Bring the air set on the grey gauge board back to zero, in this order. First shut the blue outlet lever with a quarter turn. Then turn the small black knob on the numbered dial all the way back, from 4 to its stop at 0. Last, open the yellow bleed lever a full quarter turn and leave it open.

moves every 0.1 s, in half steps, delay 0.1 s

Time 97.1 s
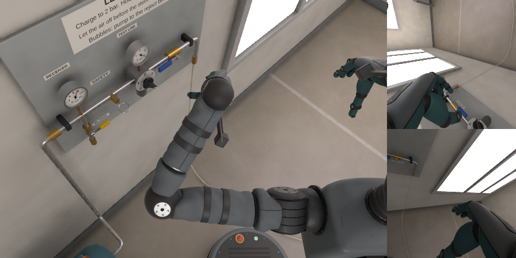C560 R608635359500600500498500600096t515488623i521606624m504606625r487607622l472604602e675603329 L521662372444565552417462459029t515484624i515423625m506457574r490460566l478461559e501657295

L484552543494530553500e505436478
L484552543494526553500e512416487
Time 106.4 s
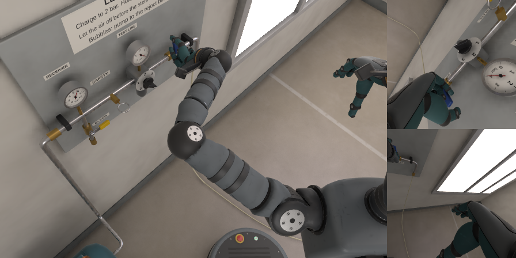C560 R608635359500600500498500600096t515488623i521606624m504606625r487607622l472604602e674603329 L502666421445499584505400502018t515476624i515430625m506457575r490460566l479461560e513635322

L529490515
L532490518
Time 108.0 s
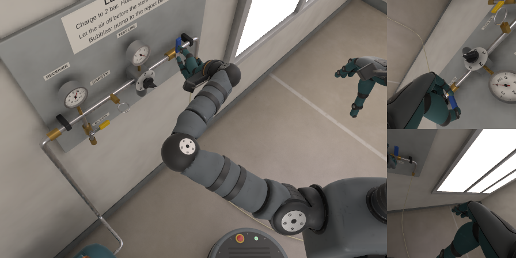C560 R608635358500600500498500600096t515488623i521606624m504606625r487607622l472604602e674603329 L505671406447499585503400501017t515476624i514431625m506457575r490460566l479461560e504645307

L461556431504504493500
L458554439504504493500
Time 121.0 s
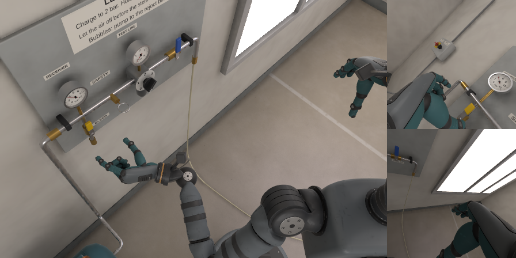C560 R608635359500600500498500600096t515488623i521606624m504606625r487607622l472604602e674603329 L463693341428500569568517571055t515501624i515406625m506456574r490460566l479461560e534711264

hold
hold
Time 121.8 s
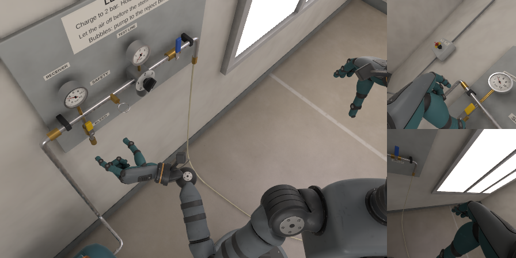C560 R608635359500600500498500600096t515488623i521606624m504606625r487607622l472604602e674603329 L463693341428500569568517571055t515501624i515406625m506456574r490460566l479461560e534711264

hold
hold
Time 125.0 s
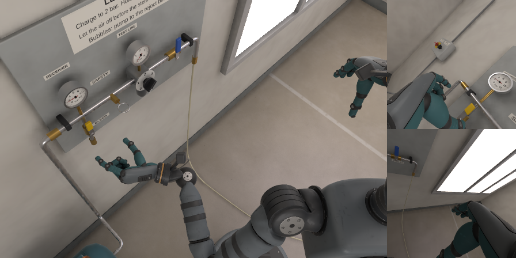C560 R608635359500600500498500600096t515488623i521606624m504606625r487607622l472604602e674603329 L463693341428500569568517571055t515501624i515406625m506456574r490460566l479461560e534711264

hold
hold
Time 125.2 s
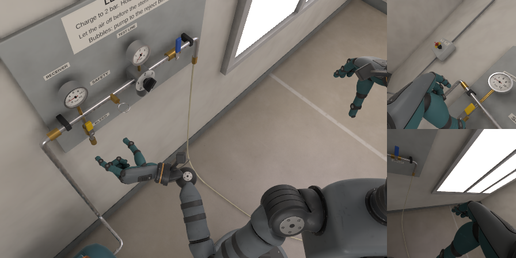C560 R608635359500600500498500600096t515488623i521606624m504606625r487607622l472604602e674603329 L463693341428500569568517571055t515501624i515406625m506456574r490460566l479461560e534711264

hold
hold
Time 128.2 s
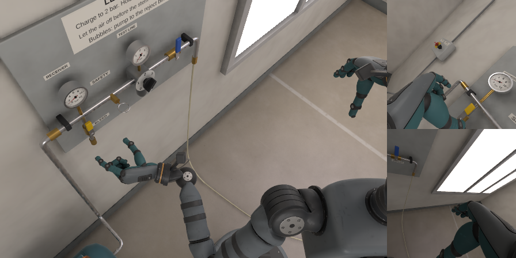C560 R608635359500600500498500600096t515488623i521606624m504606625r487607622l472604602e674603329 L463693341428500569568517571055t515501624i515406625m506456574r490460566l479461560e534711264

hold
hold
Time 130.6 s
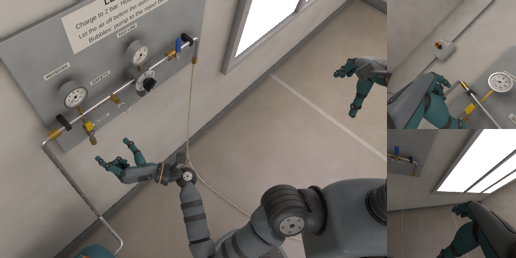C560 R608635359500600500498500600096t515488623i521606624m504606625r487607622l472604602e674603329 L463693341428500569568517571055t515501624i515406625m506456574r490460566l479461560e534711264

hold
hold
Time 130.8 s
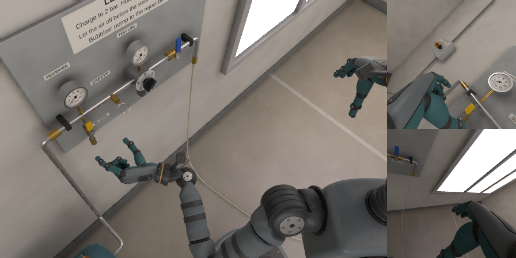C560 R608635359500600500498500600096t515488623i521606624m504606625r487607622l472604602e674603329 L463693341428500569568517571055t515501624i515406625m506456574r490460566l479461560e534711264

hold
hold
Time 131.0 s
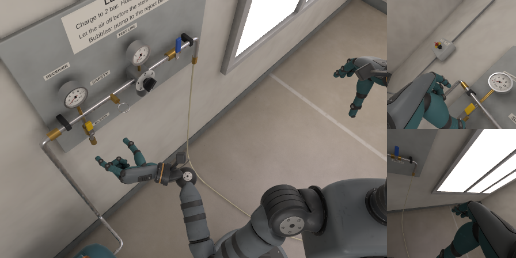C560 R608635359500600500498500600096t515488623i521606624m504606625r487607622l472604602e674603329 L463693341428500569568517571055t515501624i515406625m506456574r490460566l479461560e534711264

hold
hold
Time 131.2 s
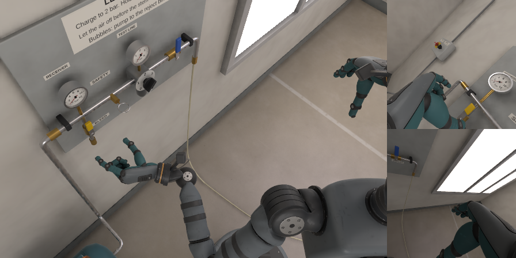C560 R608635359500600500498500600096t515488623i521606624m504606625r487607622l472604602e674603329 L463693341428500569568517571055t515501624i515406625m506456574r490460566l479461560e534711264

hold
hold
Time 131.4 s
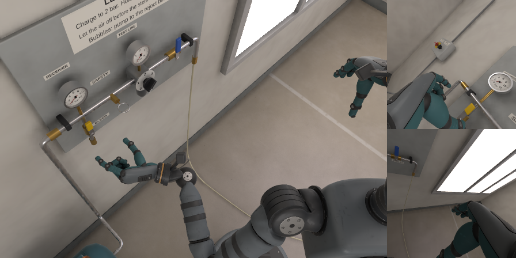C560 R608635359500600500498500600096t515488623i521606624m504606625r487607622l472604602e674603329 L463693341428500569568517571055t515501624i515406625m506456574r490460566l479461560e534711264

hold
hold
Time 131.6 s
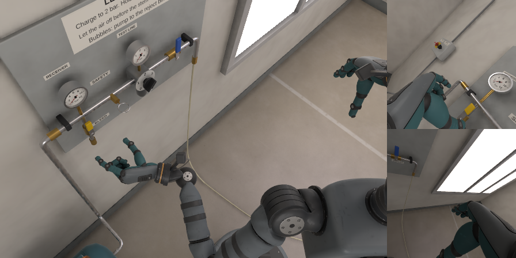C560 R608635359500600500498500600096t515488623i521606624m504606625r487607622l472604602e674603329 L463693341428500569568517571055t515501624i515406625m506456574r490460566l479461560e534711264

hold
hold
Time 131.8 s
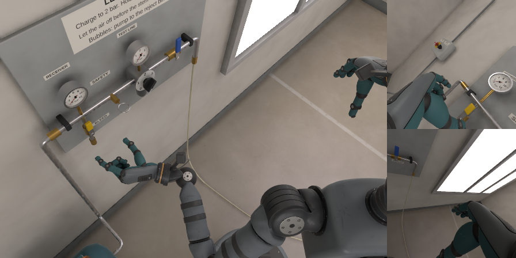C560 R608635359500600500498500600096t515488623i521606624m504606625r487607622l472604602e674603329 L463693341428500569568517571055t515501624i515406625m506456574r490460566l479461560e534711264

hold
hold
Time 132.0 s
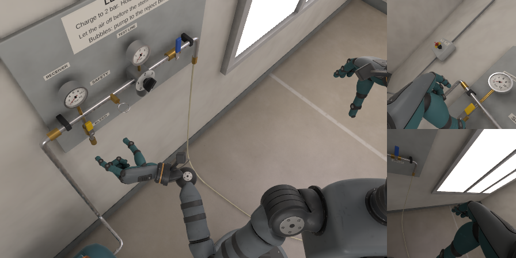C560 R608635359500600500498500600096t515488623i521606624m504606625r487607622l472604602e674603329 L463693341428500569568517571055t515501624i515406625m506456574r490460566l479461560e534711264

hold
hold
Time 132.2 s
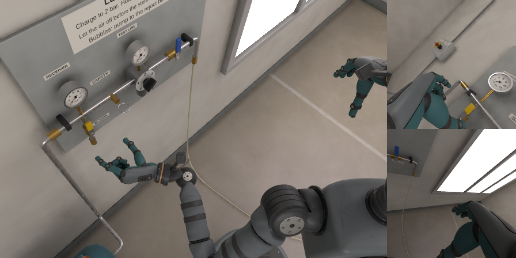C560 R608635359500600500498500600096t515488623i521606624m504606625r487607622l472604602e674603329 L463693341428500569568517571055t515501624i515406625m506456574r490460566l479461560e534711264

hold
hold
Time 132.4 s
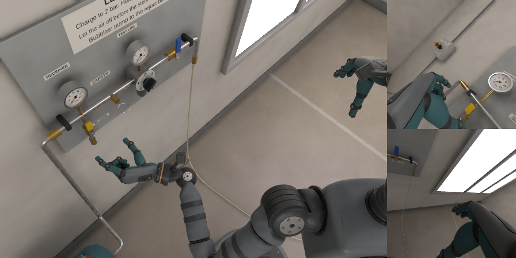C560 R608635359500600500498500600096t515488623i521606624m504606625r487607622l472604602e674603329 L463693341428500569568517571055t515501624i515406625m506456574r490460566l479461560e534711264

hold
hold
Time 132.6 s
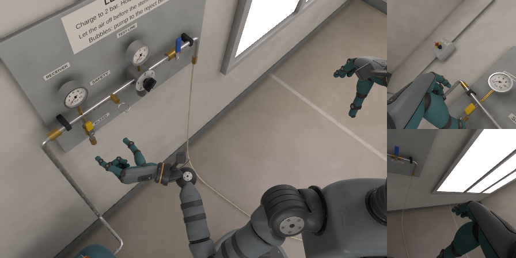C560 R608635359500600500498500600096t515488623i521606624m504606625r487607622l472604602e674603329 L463693341428500569568517571055t515501624i515406625m506456574r490460566l479461560e534711264

hold
hold
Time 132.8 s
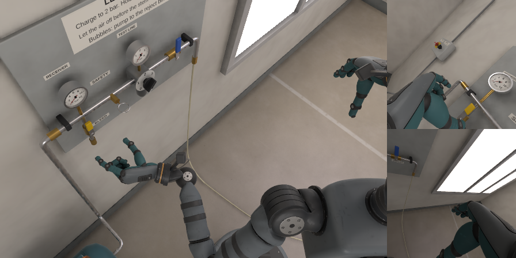C560 R608635359500600500498500600096t515488623i521606624m504606625r487607622l472604602e674603329 L463693341428500569568517571055t515501624i515406625m506456574r490460566l479461560e534711264

hold
hold
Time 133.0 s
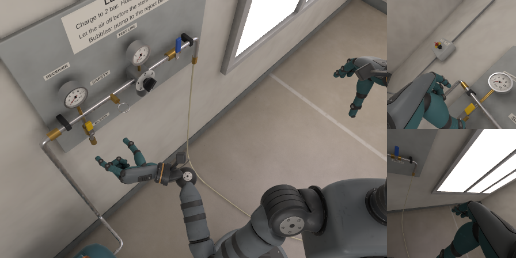C560 R608635359500600500498500600096t515488623i521606624m504606625r487607622l472604602e674603329 L463693341428500569568517571055t515501624i515406625m506456574r490460566l479461560e534711264

hold
hold
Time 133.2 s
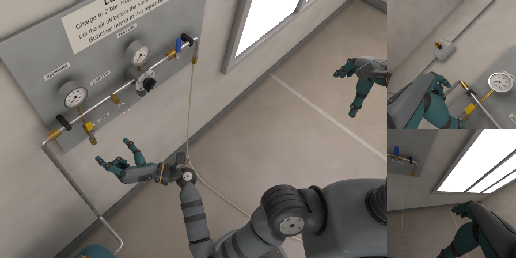C560 R608635359500600500498500600096t515488623i521606624m504606625r487607622l472604602e674603329 L463693341428500569568517571055t515501624i515406625m506456574r490460566l479461560e534711264

done
